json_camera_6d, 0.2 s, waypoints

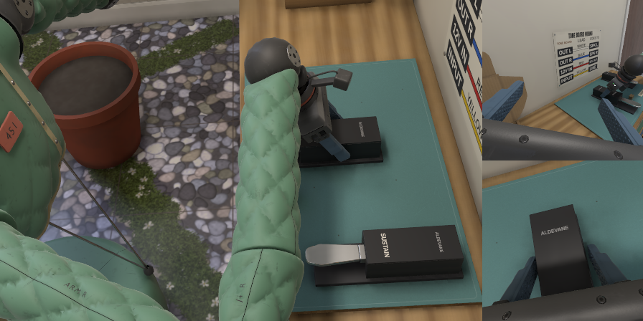R 174 -42 1127, 60 51 61, 1 76 -65, 71. L 5 -512 1231, 77 49 -42, -60 77 -20, 110. Base. Camera 1691, -10 -65 -76
{"right": {"position": [0.174, -0.042, 1.127], "rotation": [0.800, -0.396, -0.451, 0.010, 0.761, -0.649], "gripper": 0.071}, "left": {"position": [0.005, -0.512, 1.231], "rotation": [-0.230, -0.404, -0.886, -0.601, 0.774, -0.197], "gripper": 0.110}, "base": [0.000, 0.000, 0.000]}

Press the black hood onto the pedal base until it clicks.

{"right": {"position": [0.162, -0.056, 1.111], "rotation": [0.802, -0.394, -0.449, 0.010, 0.761, -0.649], "gripper": 0.071}, "left": {"position": [0.004, -0.512, 1.231], "rotation": [-0.230, -0.403, -0.886, -0.601, 0.775, -0.196], "gripper": 0.110}, "base": [0.000, 0.000, 0.000]}
